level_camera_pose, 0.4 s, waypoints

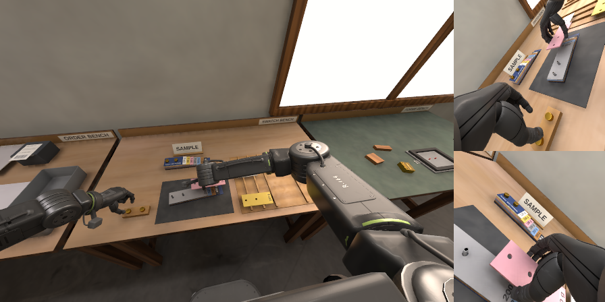R -105 567 377, -5 100 -2, -24 1 97, 52, tips 13 6 104, 17 71 105, 3 71 105, -11 71 103, -23 67 92. L -361 530 248, 1 100 0, -35 0 -94, 17, tips 13 -19 104, 13 -60 105, 5 -37 63, -8 -34 56, -18 -33 51. Base. Camera 625, 0 71 71, 100 0 0
R474642344495600498476501597052t500500500i500500500m500500500r500500500l500500500 L410632312501600500465500406017t500500500i500500500m500500500r500500500l500500500 B500500500

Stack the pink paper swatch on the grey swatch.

R453643334495600498474501597037t500504500i500498500m500499500r500499500 Lm499500500
